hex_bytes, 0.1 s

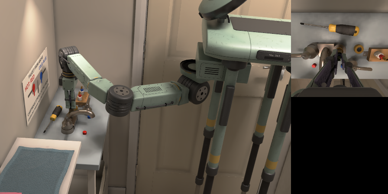R -288 874 1449, 0 100 0, 2 0 100, 10. Camera 954, 3 49 87, 100 -6 0

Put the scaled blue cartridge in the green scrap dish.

80A7D56FE800800800FFC
